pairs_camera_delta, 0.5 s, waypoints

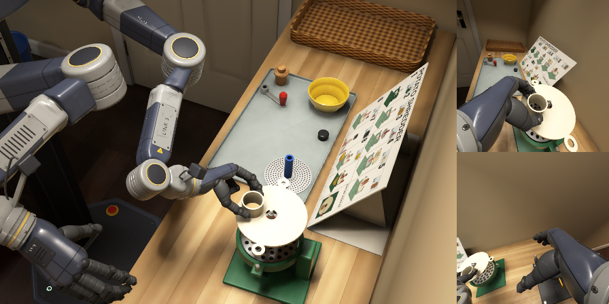R -188 165 879, 58 18 79, 55 64 -54, 96, tips 15 -12 123, 21 106 124, 4 106 125, -13 107 122, -28 104 102. L 47 107 1161, 68 67 31, -45 71 -55, 39, tips 15 -19 124, 24 -73 125, 5 -72 125, -10 -43 56, -22 -42 51. Base. Camera 1997, -3 -64 -77

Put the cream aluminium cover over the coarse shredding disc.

R: position x=+0 y=+0 z=+0 rotation rx=-0.1 ry=+0.0 rz=+0.0 | L: position x=+2 y=+35 z=+42 rotation rx=-0.2 ry=+0.2 rz=-0.1 grip=-15 thumb thumb_x=+4 thumb_y=-35 thumb_z=-11 index index_x=-2 index_y=+19 index_z=-5 middle middle_x=+0 middle_y=+15 middle_z=-4 ring ring_x=+0 ring_y=+1 ring_z=+0 little little_x=+0 little_y=+0 little_z=+0 | base forward=+0 left=+0 turn_left=+0.0
